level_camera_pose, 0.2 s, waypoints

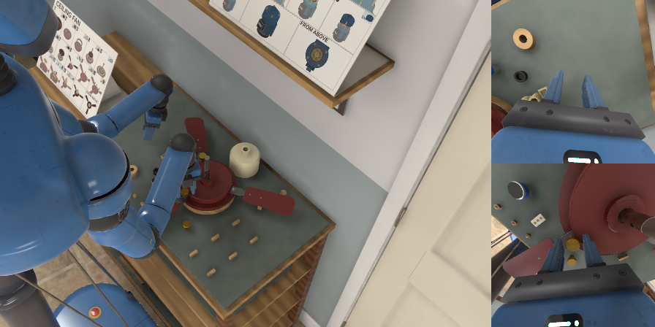R -108 1390 1001, 1 100 0, 94 0 33, 38. L -260 1396 1253, -28 96 -5, -15 1 99, 38. Base. Camera 2284, 5 78 63, 100 -6 0
R473847500501600500594500533038 L435849563472596495485501599038 B500500500

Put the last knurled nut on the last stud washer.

R473844500501600500594500535038
